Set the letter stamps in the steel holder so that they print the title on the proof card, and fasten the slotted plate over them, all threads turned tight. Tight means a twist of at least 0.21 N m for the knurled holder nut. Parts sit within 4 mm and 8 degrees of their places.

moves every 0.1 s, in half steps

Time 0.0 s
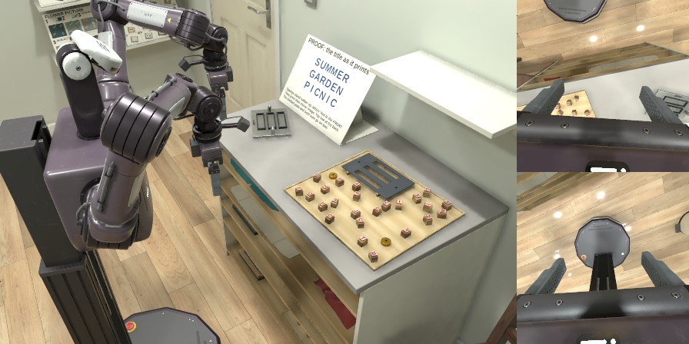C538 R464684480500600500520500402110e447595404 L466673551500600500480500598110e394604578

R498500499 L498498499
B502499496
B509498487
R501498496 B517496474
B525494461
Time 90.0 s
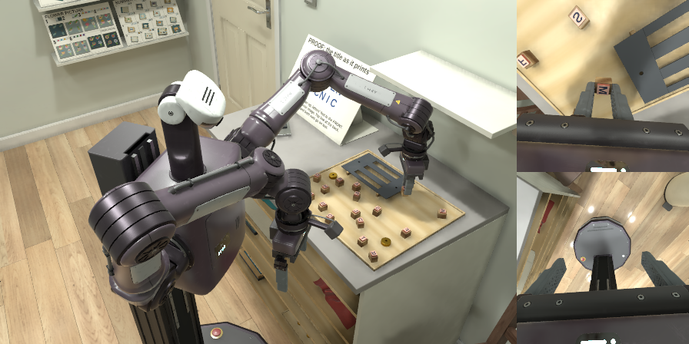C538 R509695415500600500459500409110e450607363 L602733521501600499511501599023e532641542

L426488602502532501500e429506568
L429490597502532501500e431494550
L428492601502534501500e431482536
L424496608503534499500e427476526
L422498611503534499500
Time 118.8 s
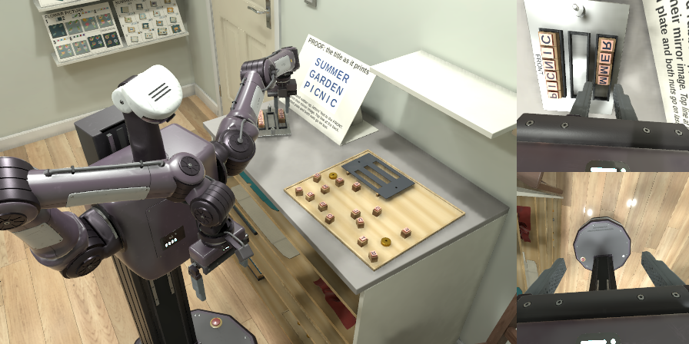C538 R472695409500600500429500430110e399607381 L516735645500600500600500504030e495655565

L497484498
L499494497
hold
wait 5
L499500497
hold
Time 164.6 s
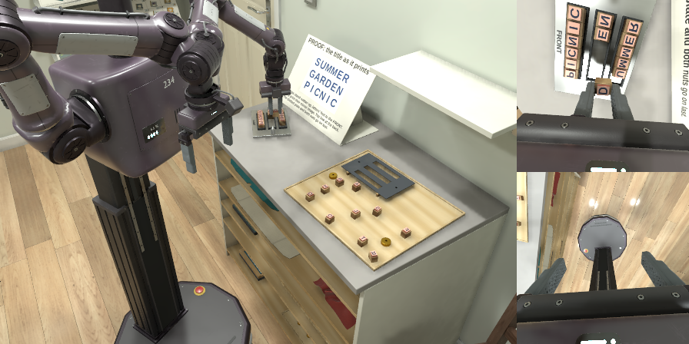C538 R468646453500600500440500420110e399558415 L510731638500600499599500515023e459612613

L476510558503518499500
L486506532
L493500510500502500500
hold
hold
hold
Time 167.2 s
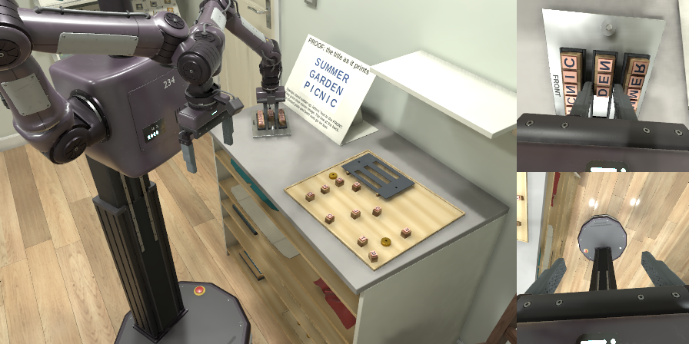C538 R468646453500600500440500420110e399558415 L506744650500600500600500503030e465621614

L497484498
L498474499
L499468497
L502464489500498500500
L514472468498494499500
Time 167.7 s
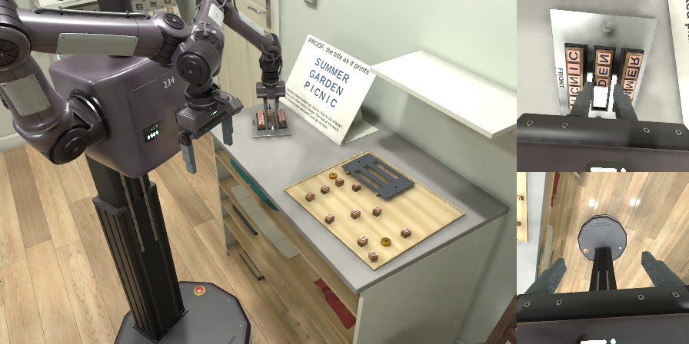C538 R468646453500600500440500420110e399558415 L507737649500600500600500503030e463616614

L527482444498492499500
L542484415500488500500e500500500
L554484397500484500500e502508501
L560486387500482500500e516512501
L561486382500482500500e529514500
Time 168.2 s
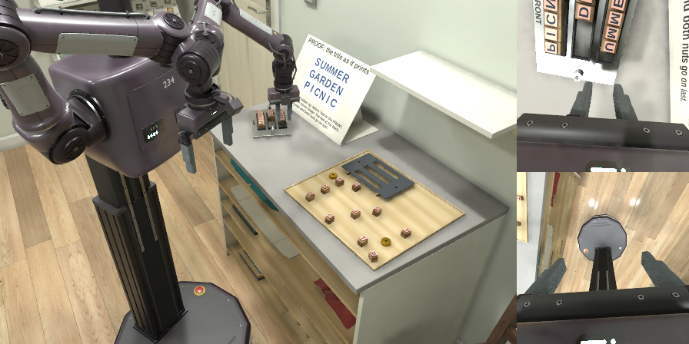C538 R468646453500600500440500420110e399558415 L520733624501600500599499516030e463615614

L561488382500484500500e539520499
L561490382500484500500e555526496
L563494383500482500500e568526492
L561498382498482499500e576530486
L561498382498484499500e584526478
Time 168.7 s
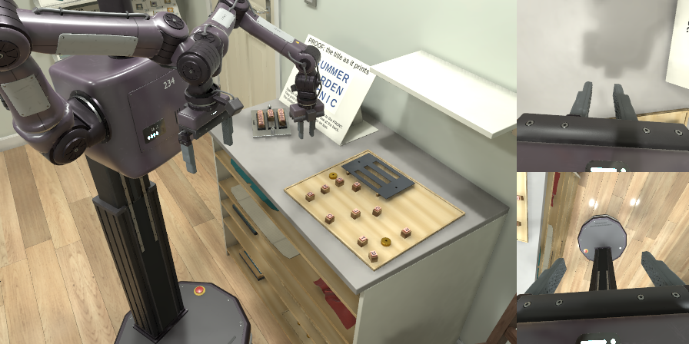C538 R468646453500600500440500420110e399558415 L537731591501600500595499533030e478622612

L560498384500484500500e594524471
L561498382500482500500
L561496382500482500500
L560498384500482500500
L561500382498482499500
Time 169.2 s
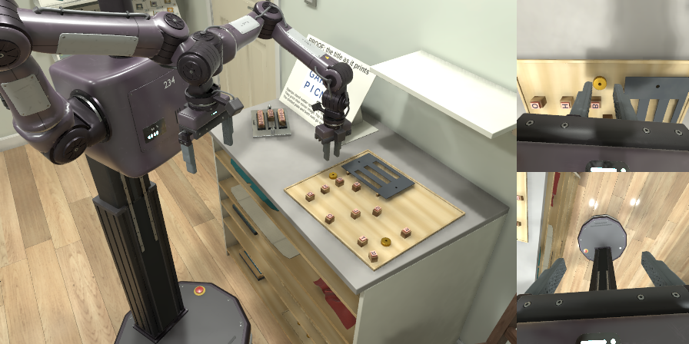C538 R468646453500600500440500420110e399558415 L555731559500600500588500548030e504627599

L561506382498484499500
L560510384500484500500
L560514384500482500500e580516393
L560514384498482499500e567512388
L556514393499484497500
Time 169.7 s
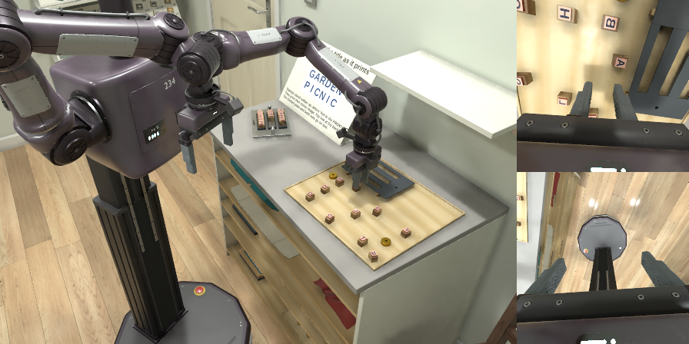C538 R468646453500600500440500420110e398558415 L573735526500600500578500562030e527630572

L547516407501488498500
L533514431500490500500
L519508457498494499500
L508504481
hold
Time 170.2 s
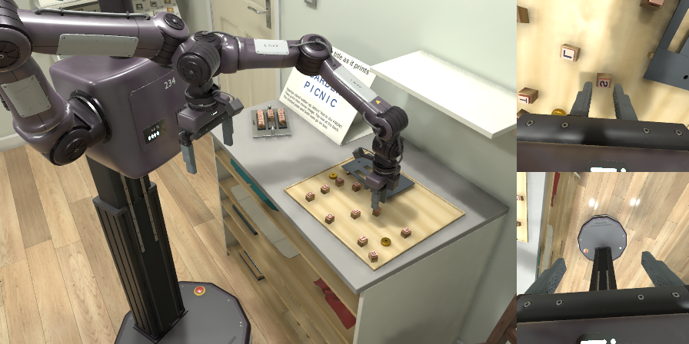C538 R468646453500600500440500420110e399558415 L582739509500600500573500568030e532635553

hold
hold
L498504499
L500512500
L500518500
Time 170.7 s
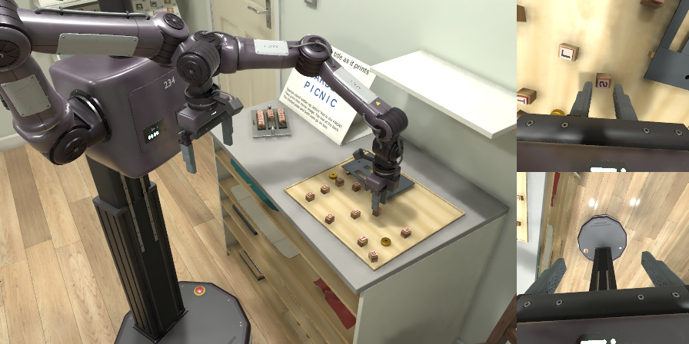C538 R468646453500600500440500420110e399558415 L582740509500600500573500568030e532636553

L497520501
L497518501
L497514501501500498500
hold
hold
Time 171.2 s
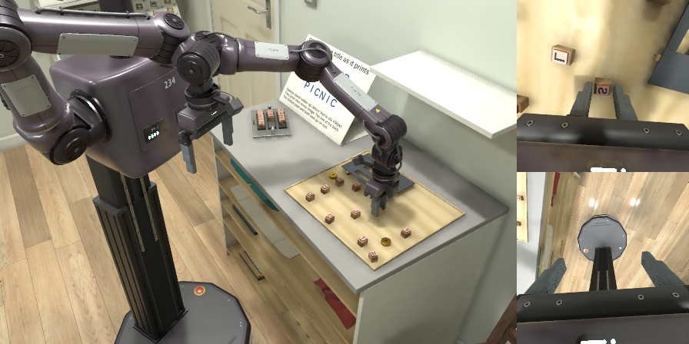C538 R468646453500600500440500420110e399558415 L582745509501600500573500568030e532638551

L496498499500500500487
hold
hold
L498496499
hold
hold
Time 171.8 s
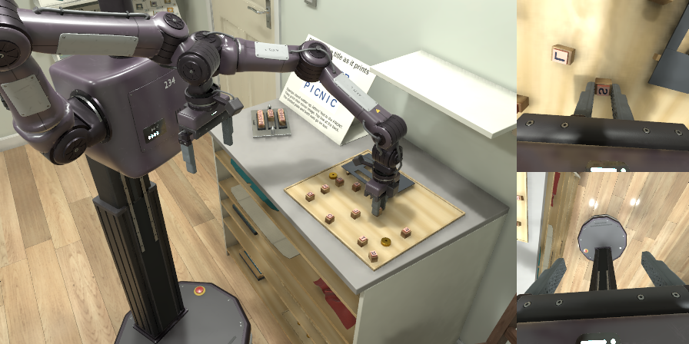C538 R468646453500600500440500420110e399558415 L582745509500600500573500568023e532638550

L497498501500500500492
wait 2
L496484499
L496470499
L495460504
L491458511
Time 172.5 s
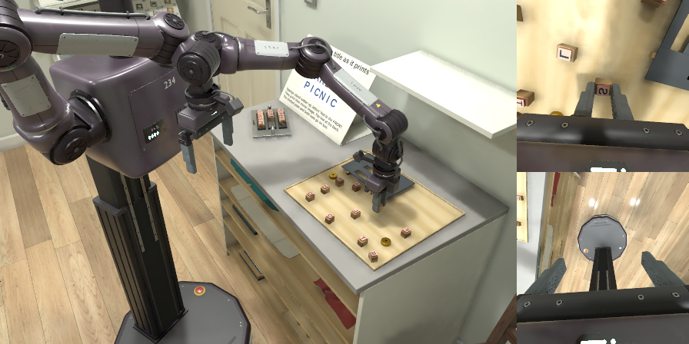C538 R468646453500600500440500420110e399558415 L582740509500600500573500568023e532636553

L481462528500504500500
L469472554500508500500
L456476581500514500500e474476583
L445476602500518500500e462474597
L438476612500518500500
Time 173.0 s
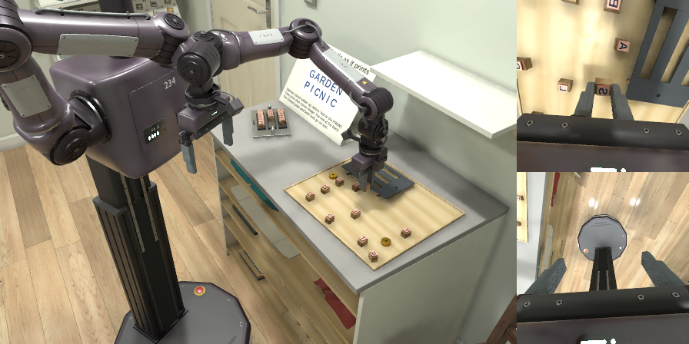C538 R468646453500600500440500420110e399558415 L573732527501600500580499560023e526629574

L435478617500518500500
L435482617499518502500
L437486617501520503500
L437490617502520501500
L437496617500518500500
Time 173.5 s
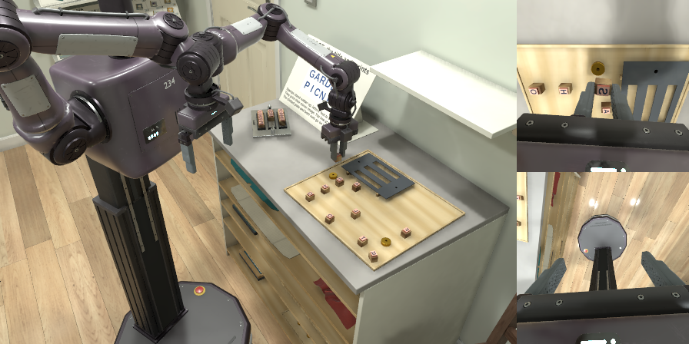C538 R468646453500600500440500420110e398559415 L556728560501600500590500544023e502627601

L435500617500518500500
L435498617502520501500e411488544
L437498617500520500500e410490534
L437502617500518500500e417488524
L436506618502518501500
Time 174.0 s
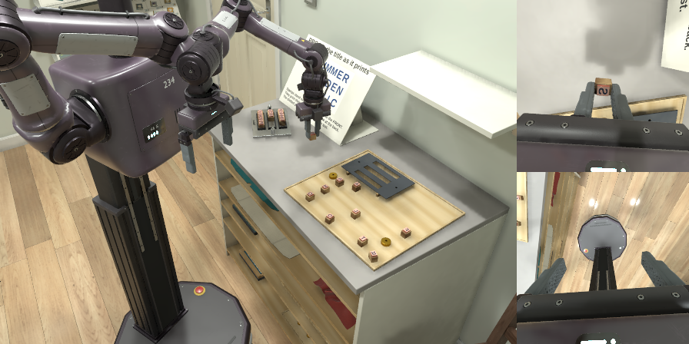C538 R468646453500600500440500420110e399558415 L539728593500600500596500527023e476623612

L436508618500520500500
L436510618501520498500
L438512615501518498500e460486502
L442512606500518500500e473492501
L451510592500516500500e483494501
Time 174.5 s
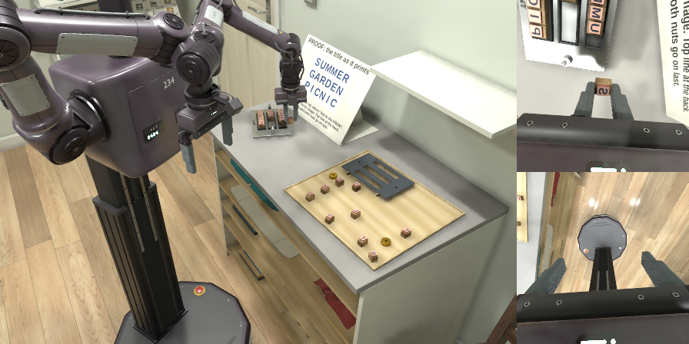C538 R468646453500600500440500420110e399558415 L522731626500600499600500509023e463618614

L463508567503510499500
L476508540503506499500
L488504518
hold
hold
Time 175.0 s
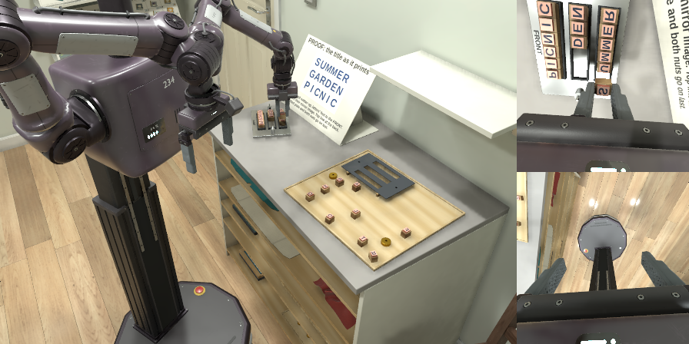C538 R468646453500600500440500420110e399558415 L517733636500600500600500504023e462617614

hold
L497504498498500499500
L497510498
L498518499
L498526499
